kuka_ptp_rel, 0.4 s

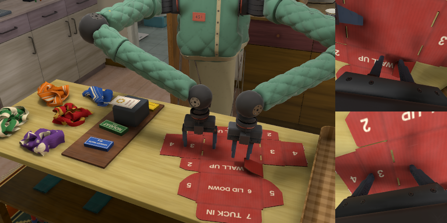R joints 94 20 -112 95 -88 69 -108, 765 44 15, 0 0 -100, -3 100 0, 99. L joints 85 42 -96 93 -93 77 -127, 838 199 40, 1 -7 -100, -3 100 -7, 40. Torso joints 599. Base. Camera 1838 185 825, -83 -20 -52, -21 98 -4

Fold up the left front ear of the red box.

R: GRIP(99.0)
L: PTP_REL {A1 0.93, A2 7.85, A3 -1.30, A4 10.91, A5 -1.13, A6 -0.38, A7 3.16}
